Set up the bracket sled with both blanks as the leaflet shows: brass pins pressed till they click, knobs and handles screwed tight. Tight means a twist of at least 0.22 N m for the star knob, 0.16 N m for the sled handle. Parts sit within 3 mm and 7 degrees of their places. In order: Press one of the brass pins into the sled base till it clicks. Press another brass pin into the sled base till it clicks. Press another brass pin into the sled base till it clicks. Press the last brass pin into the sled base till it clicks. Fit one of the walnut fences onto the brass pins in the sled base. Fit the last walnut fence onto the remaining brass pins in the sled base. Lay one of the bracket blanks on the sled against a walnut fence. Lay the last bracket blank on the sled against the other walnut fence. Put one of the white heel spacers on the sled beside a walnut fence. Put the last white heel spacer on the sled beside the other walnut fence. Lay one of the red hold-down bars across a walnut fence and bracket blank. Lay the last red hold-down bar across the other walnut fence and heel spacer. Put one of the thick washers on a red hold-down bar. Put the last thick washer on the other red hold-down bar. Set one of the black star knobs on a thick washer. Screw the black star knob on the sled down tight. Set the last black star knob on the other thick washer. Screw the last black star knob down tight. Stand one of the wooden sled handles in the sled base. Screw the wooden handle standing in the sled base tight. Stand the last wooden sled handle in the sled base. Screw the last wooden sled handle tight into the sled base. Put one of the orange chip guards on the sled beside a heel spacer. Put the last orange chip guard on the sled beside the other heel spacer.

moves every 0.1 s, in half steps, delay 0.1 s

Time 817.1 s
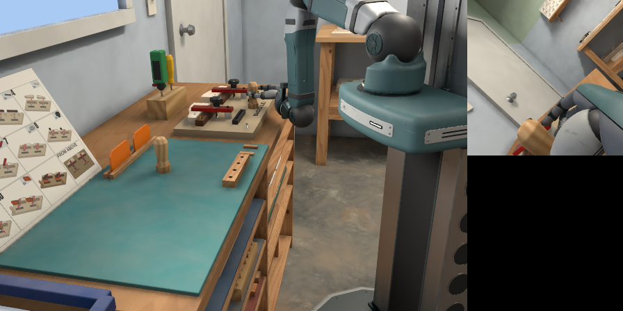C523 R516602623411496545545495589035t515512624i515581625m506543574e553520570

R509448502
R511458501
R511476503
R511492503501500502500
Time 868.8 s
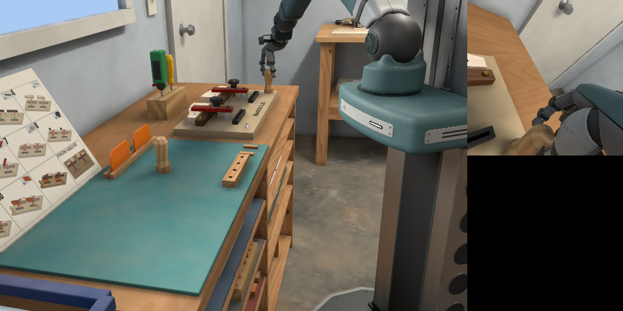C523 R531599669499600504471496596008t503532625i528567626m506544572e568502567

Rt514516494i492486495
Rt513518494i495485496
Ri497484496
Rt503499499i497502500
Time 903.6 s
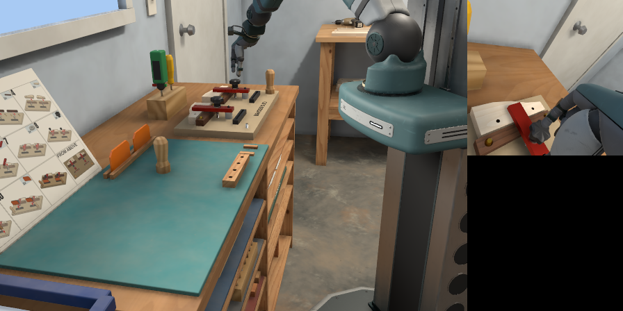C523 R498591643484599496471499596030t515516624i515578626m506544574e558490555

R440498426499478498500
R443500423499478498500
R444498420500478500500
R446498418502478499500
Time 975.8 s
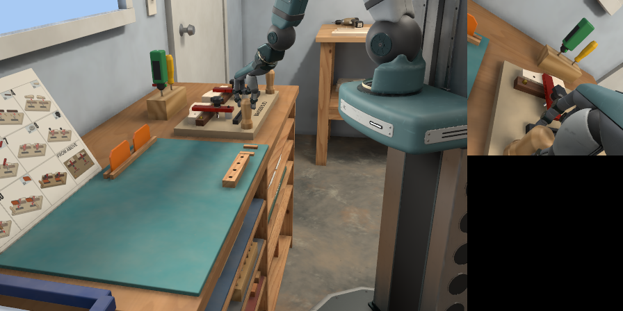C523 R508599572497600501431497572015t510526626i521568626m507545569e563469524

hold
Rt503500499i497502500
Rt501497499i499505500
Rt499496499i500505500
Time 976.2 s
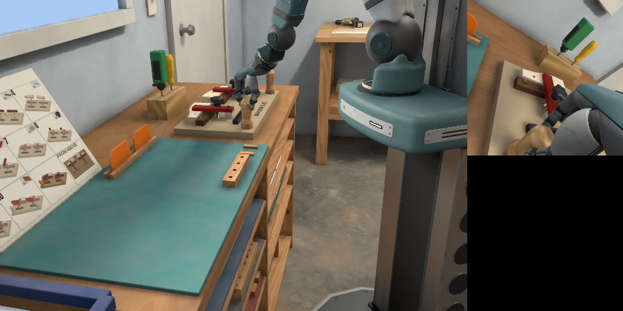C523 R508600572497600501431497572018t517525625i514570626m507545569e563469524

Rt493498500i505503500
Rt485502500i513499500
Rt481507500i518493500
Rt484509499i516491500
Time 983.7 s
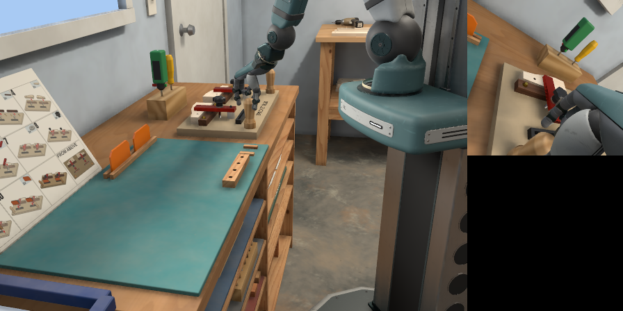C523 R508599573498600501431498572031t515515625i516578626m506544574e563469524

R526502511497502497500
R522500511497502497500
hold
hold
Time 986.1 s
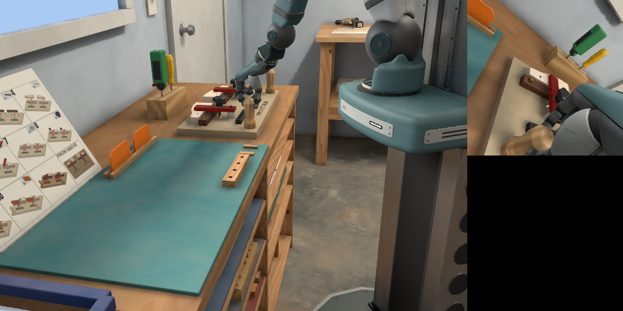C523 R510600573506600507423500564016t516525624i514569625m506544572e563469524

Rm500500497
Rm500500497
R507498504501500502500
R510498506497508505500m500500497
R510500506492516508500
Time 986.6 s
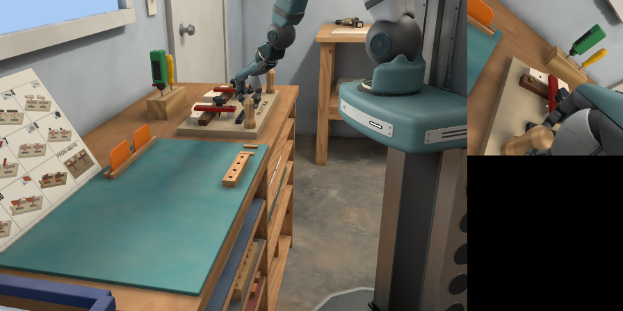C523 R510600573505600507423500564016t516525624i515568625m506544568e564469524

R510500506490518509500i505470489m500500497
R512498507491520511500
R512500507491520511500
R512500507491520511500t505528490m500501498
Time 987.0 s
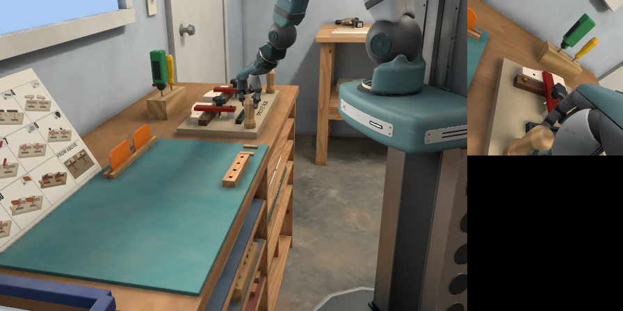C523 R510600573499600500432499574016t513525624i517568626m506544565e564469524

R512500507491520511500
R512500507493518510500
R512500505496510507500t508528491
hold
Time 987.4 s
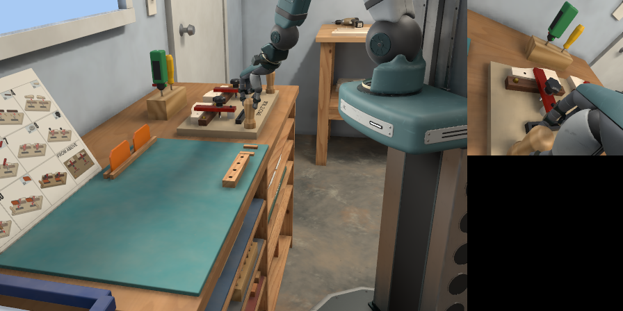C523 R510600573491599494444500583016t511526624i518568626m506545563e564469525

Rt511527491
hold
R512498505499502502500
R512498507497506505500
R514498506496512507500t511528490
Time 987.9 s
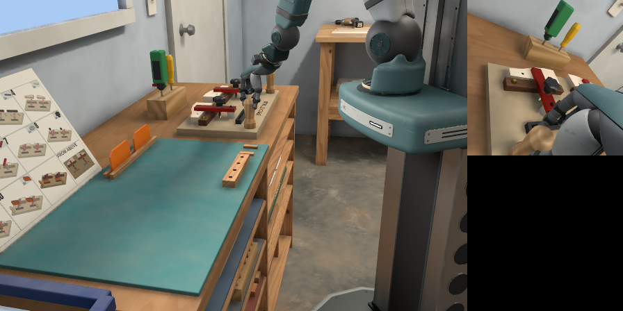C523 R510600573489599493446500584016t511526624i518568626m506545563e564469525

R514498506494514508500
R514498506494512508500t513528490
R514498506
hold
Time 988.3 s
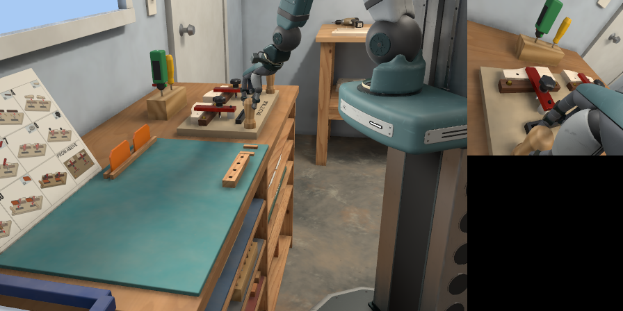C523 R510600573483598491453500588015t512526624i518568626m506545563e564469525

R514498506501502502500
hold
Rt514528490
Rt511521494i501476492
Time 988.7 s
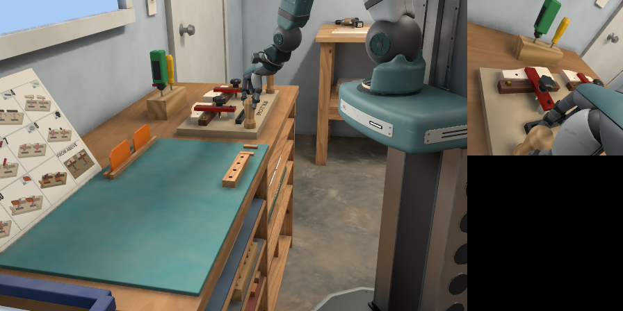C523 R510600573483598491454500589015t512526624i518568626m506545563e564469525

Rt503507499i499492498
Rt499499500i500501500
Rt499497500i501503500
Rt499495500i501505500
Rt501490500i499509500m500499505
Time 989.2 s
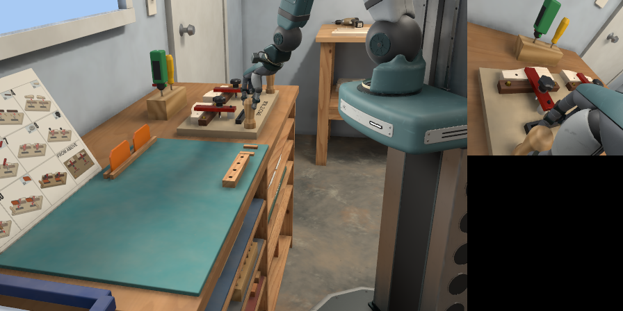C523 R510599573483598491454500589019t513524624i518571626m506545563e564469525

Rt502492500i498508499m500499506
Rt502496500i497504499m500500507
Ri498500499m500500506
Rm500500505
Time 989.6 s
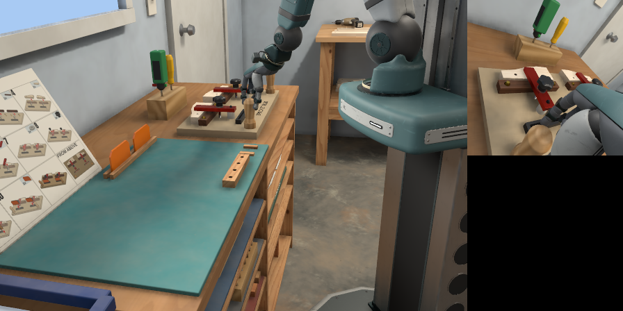C523 R510599573483598491454500589031t514516624i517579625m506544568e564469525

Rt501500500m500499504
hold
hold
R510488506
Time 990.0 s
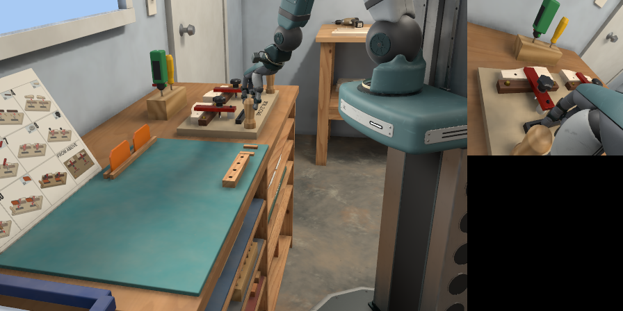C523 R510599573483598491454500589029t515516624i516578625m506543574e564469525

R510474506
R512466505
R510466506
R510480506
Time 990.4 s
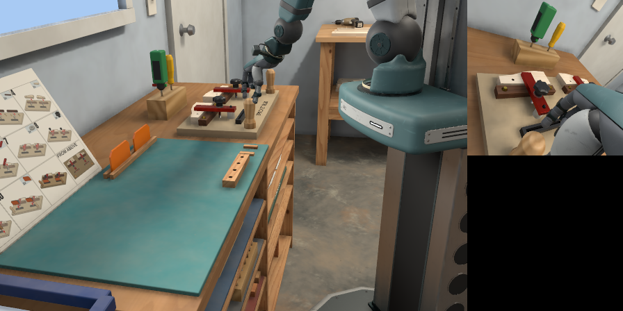C523 R511593573483598492454500589029t515516624i516578625m506543574e568466521

R510494506
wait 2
Rt500499500i500501500m500500501
Rt500493502i501508502m499501512
Rt500483501i504518501m499510532
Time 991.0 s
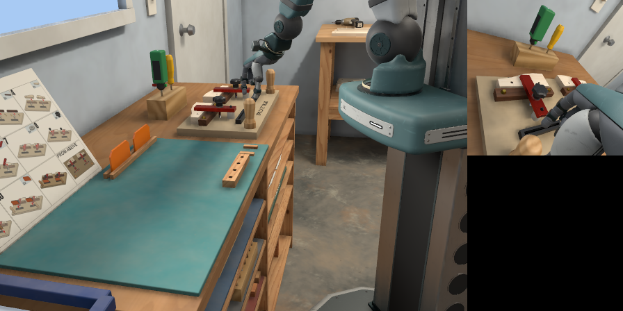C523 R510592573483598491454500589030t515516624i516578625m506543574e570465519

Rt500477500i505521500m499539547
Rt500479498i506518498m500560539
Rt500486497m501553519
Ri503506498m501528502
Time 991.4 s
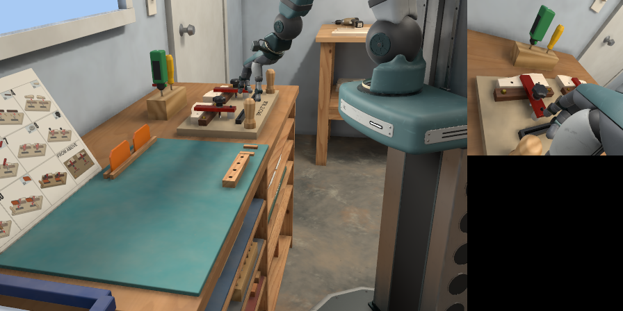C523 R510592573483598491454500589079t515494625i520600626m505575622e570465519

Rm501511499
Rt500499500
hold
hold
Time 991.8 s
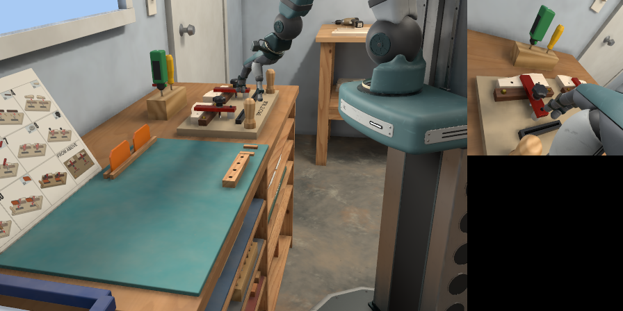C523 R510592573483598491454500589096t515488623i523606624m506605625e570465519

hold
hold
R479504498500490500500t500511501i500483501m500488500
R443506491499482498500
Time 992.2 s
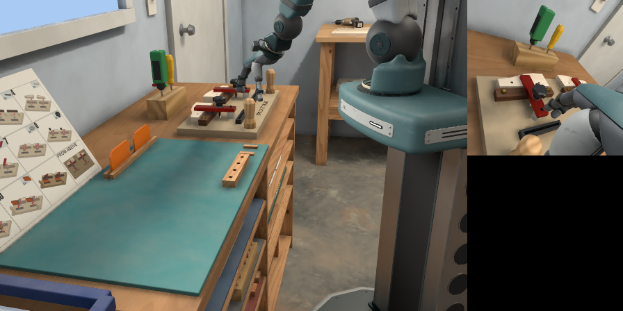C523 R510592573483598491453500588096t515488623i523606624m506606625e570465519

R423508484501478498500t500514501i500485501m500488500
R414508476502476499500t500512500i501487500m500488500
R412508467502474499500t500513500i501487500m500488500
R412510460502474499500t500512500i500488500m500488500
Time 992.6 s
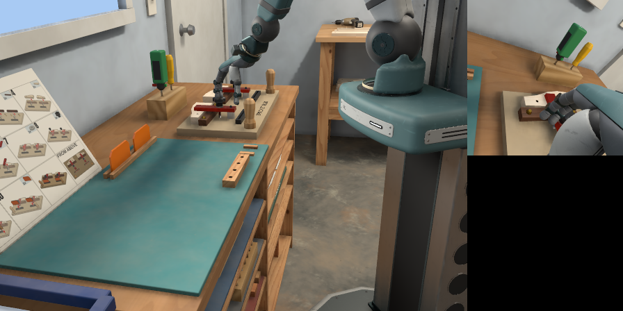C523 R491594569487599490439500579067t515505624i524584625m506590625e561468521

R412508454500476500500t500512500i500488500m500488500
R413508450500476500500t500511500i500488500m500488500
R414508445502476499500t500510500i500495500m500488500
R419508440502476499500t500509500i500495500m500493500
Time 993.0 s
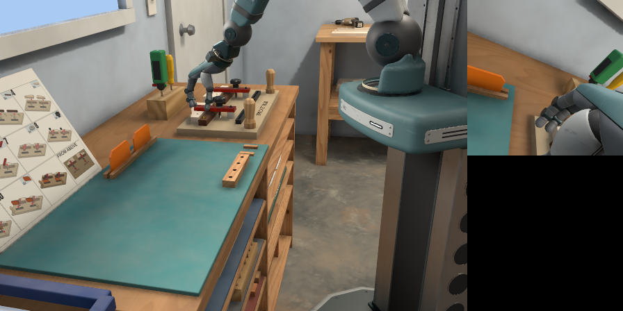C523 R472596559491599489425500567039t515518624i524569625m506575625e551473521

R421508435502478501500t500503500m500495500
R422508430501478502500t500503500m500496500
R426506427500478500500m500498500
R429506424502478499500t501509498i499496499m500496498
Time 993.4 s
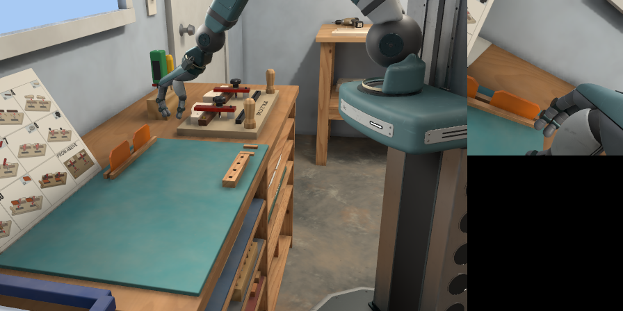C523 R454597545493599489415500553028t515524625i524566625m506567625e542478517

R432506421502478501500t500503499i500498499m500498499
R436508418501480502500t500508498i499496499m500495499
R439508415500480500500t500499500i500501500m500501500
R443506414502480499500t500504500i500499500m500499500
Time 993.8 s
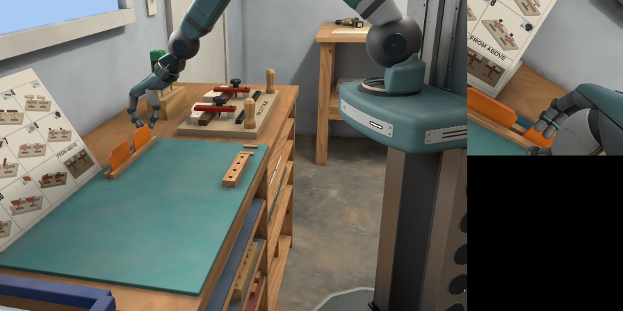C523 R438599529496599489408500539018t515531623i523563624m506564624e533483512

R453506422502482501500t500496501i501503501m500503501
R462506432501486502500
R473504447500488500500
R482500466500492500500i500501500
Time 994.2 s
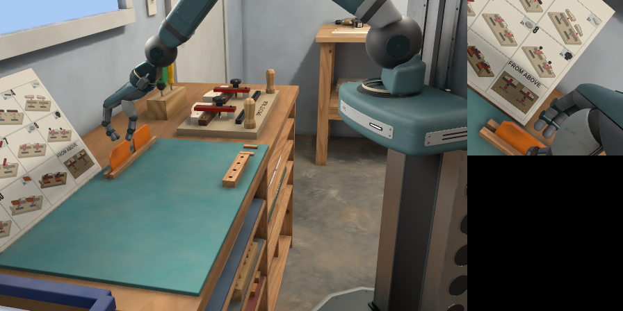C523 R428600514498600490404501528021t515529624i524565625m506566625e527488506

R493500483499496502500
R499500496499498502500
hold
hold
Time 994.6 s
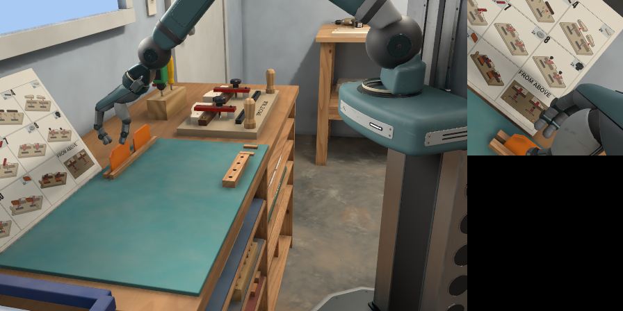C523 R425600508498600490403500524024t515527624i524566625m506566625e525490504

R506500507
hold
R504482507
R502448508
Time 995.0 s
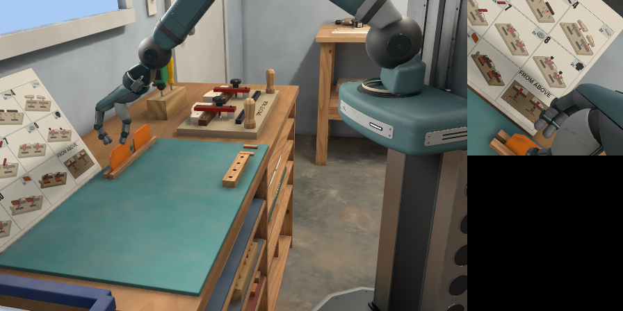C523 R425600508498600490403500524024t515527624i524566625m506566625e525490504

R504426507
R504420507
R504428507
R504444507
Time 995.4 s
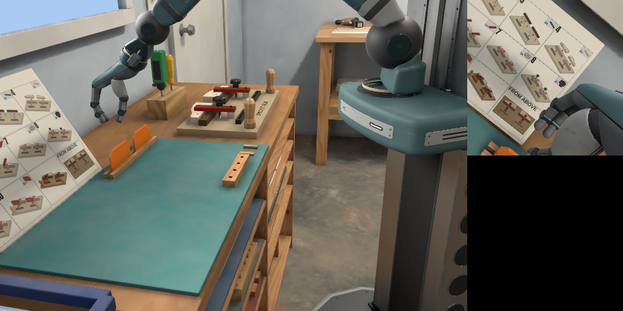C523 R425584508497600490403500524024t515527624i524566625m506566625e531483503

R504464507
R504484505
hold
hold
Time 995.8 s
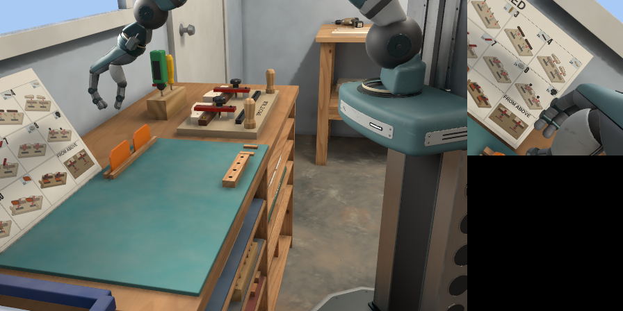C523 R425578508498600490403500524024t515527624i524566625m506566625e535480503

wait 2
R499522511
R497542513500500500500
R497552511
R503554510
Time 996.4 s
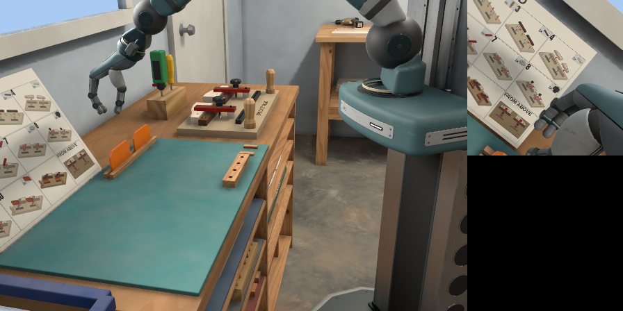C523 R424582509498600490403500524024t515527624i524566625m506566625e532482503

R504554507
R504554507
R504554507
R504556507
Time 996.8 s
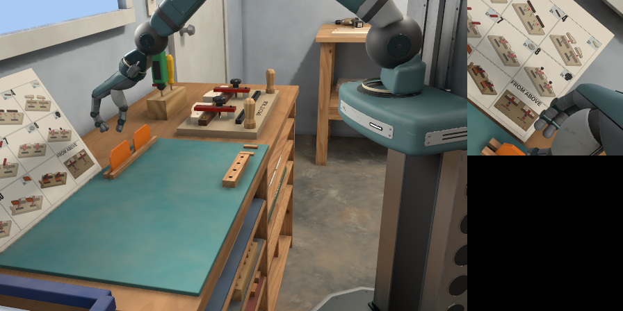C523 R424594509498600491403500524024t515527624i524566625m506566625e527487504

R504554507
R504552507
R504544507
R504534507
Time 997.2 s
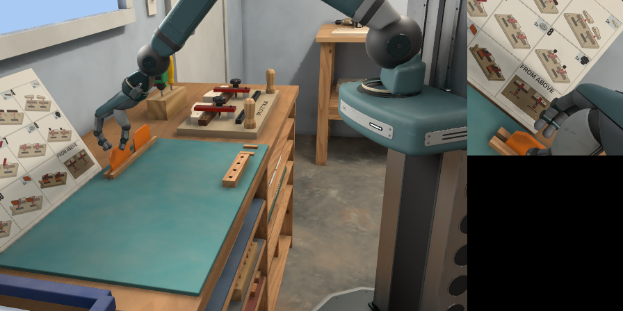C523 R424606509498600491403500524024t515527624i524566625m506566625e522493505

R504518505
hold
R506500507
hold
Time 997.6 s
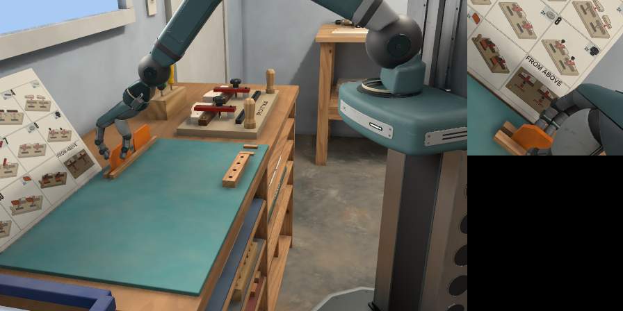C523 R424611509498600490403500524024t515527624i524566625m506566625e520496505

Rt500504500i500496500m500495500
hold
Ri500496500m500495500
Rt500503500i500495500m500495500
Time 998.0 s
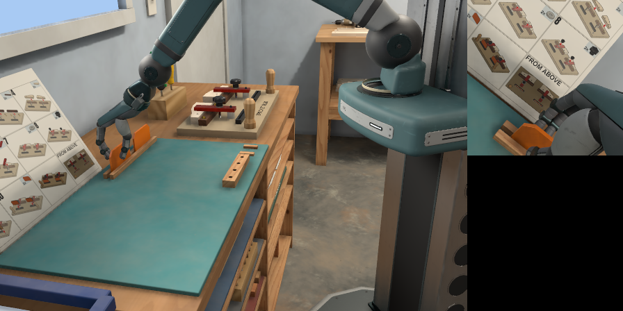C523 R424611509498600491403500524021t515529624i524564625m506564625e520496505

Rt500503500m500495500
Ri500495500m500495500
Rt500503500i500495500m500495500
Rt500503500i500495500m500495500
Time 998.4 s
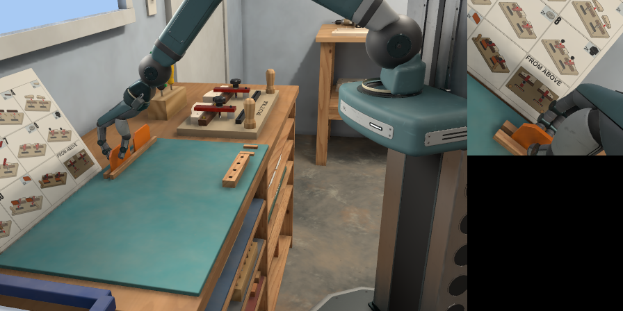C523 R424611509498600491403500524010t516533624i524558625m506557625e520496505

Rt499503500i500495500m500495500
Rt499503501i500495500m500496500
Rt500501500i499499500m500499499
Rt501505498i499499499m500498498
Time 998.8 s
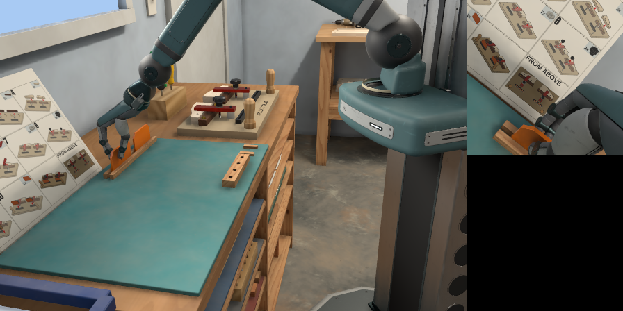C523 R424610509498600491403500524003t515535624i524553626m506553626e520496505

Rt501506497i499499498
Rt501508498i499496499m500495499
hold
hold
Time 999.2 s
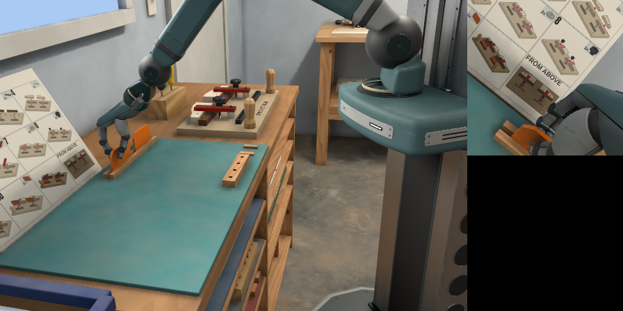C523 R424611509498600491403500524002t515536624i524553625m507553625e520496505

hold
Rm499496498
hold
R505484511
R510452520500502500500
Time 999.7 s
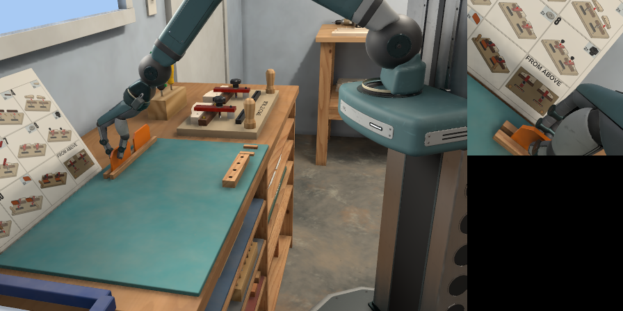C523 R424610509498600491403500524001t515536624i524552626m506552626e520496505

R522432540501504502500
R535428565501508502500
R545434581502510499500
R550438588502512499500
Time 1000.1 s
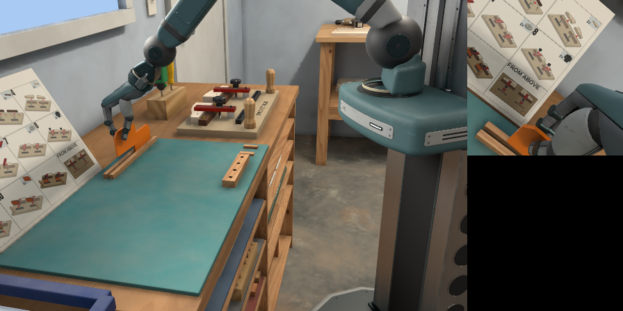C523 R428598516497600491404499528001t515536625i524552626m506552626e528487507

R556444588502512501500
R560448589502512501500
R565452590502514499500
R569458591502514499500
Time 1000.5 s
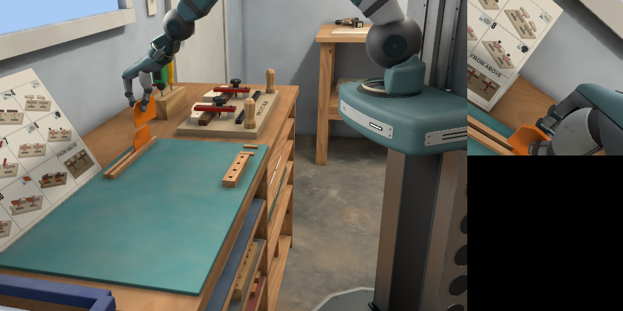C523 R439585533495600494407498537001t515536625i524552626m506552626e540478511

R576466593502514501500
R582474591502514501500
R586480590504514501500
R591486589504516499500
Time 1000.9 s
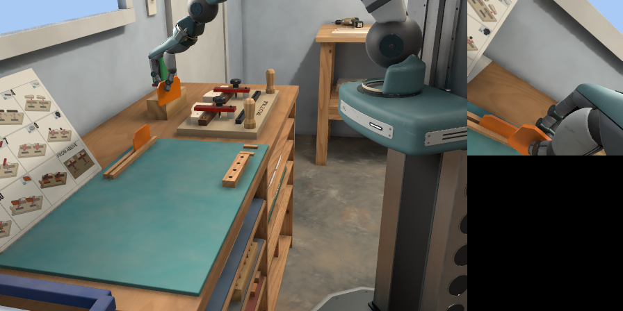C523 R454577549494600497412496547001t515536625i524552626m506552626e551471514

R596490583502516499500
R599496578504516501500
R603500573504516501500
R605502564504516499500
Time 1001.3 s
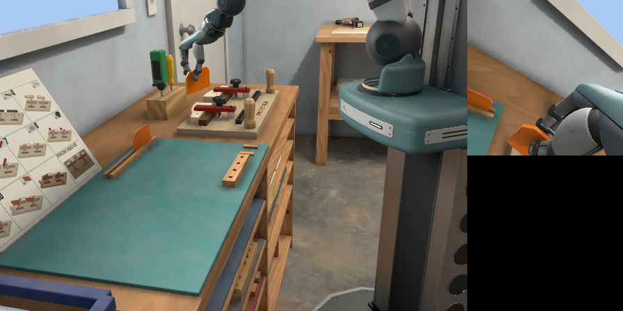C523 R472575565493600500419494558001t515536625i524552626m506552626e562467515

R607502557504518499500
R611502556504518499500i500498499
R615504553504518499500
R617504546506518498500
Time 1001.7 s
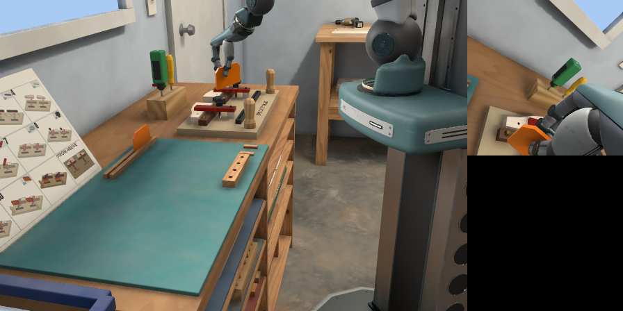C523 R491575575494600504426493567001t515536625i524552626m506552626e571464514

R613506539506518498500
R607506532504516499500
R592506526503514497500
R576506520501510498500
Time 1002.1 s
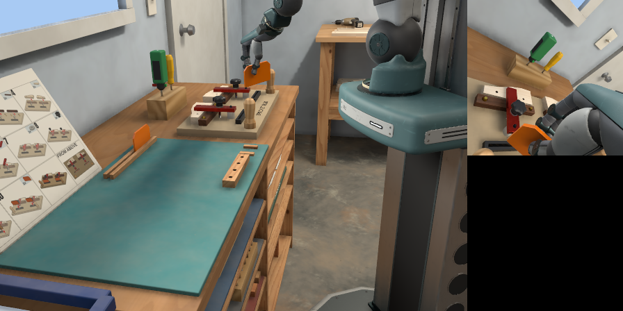C523 R514576583495600508437491577001t516536624i524553626m506552626e579462511

R556504515502506499500
R534502511
R521502509500500500500
hold
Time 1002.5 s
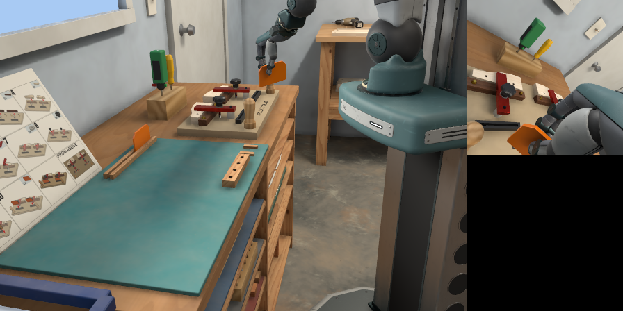C523 R524577584497599510441490580001t516536624i524553626m506552626e581461509

hold
R515500508 B500501502
B500501509
B500501518
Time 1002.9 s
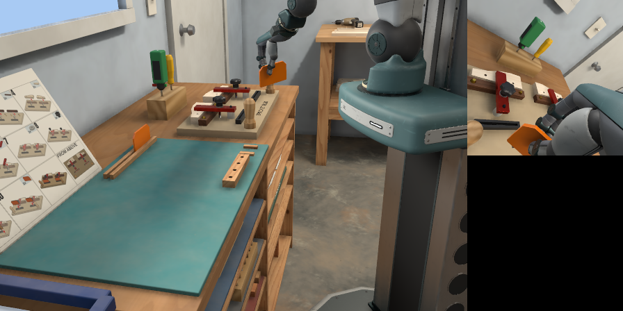C523 R524577585497599510441490580001t516536624i524553626m506552626e581461509

B500501528
B500501537
R507498496 B500501545
B500501553
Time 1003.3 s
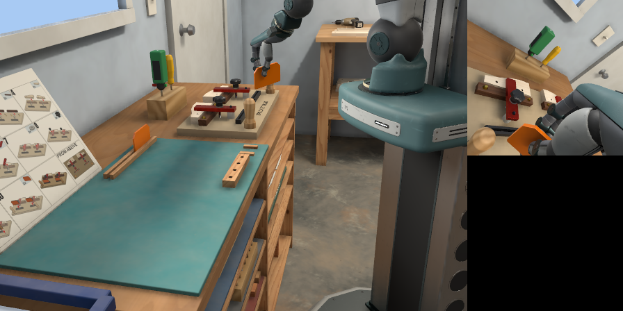C523 R519577581496600509436491576001t516536624i524553626m506552626e581461507

B500501560
R498496480 B500501565
B500501570
R495500489 B500501574
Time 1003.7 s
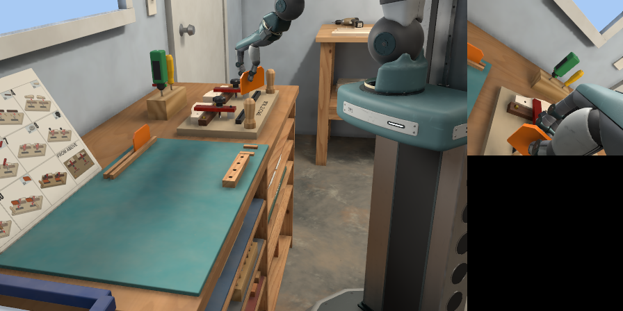C523 R507577563494599508422490562001t516536624i524553626m506552626e582461501

B499501578
B499501579
B499501580
B499501579
